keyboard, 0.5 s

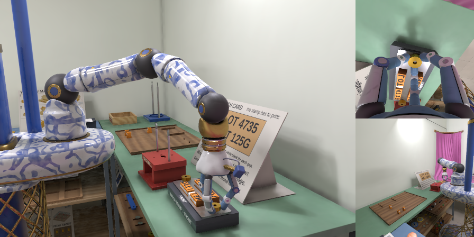R 83 364 719, 0 100 -2, -100 0 -3, 24, tips 0 -20 145, 18 10 145, -17 9 145. Base. Camera 422, -1 18 98, 100 3 0

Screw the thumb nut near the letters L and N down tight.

> f1 k3 q11 z15 thumb 0 -9 1 index 8 5 1 middle -12 7 1
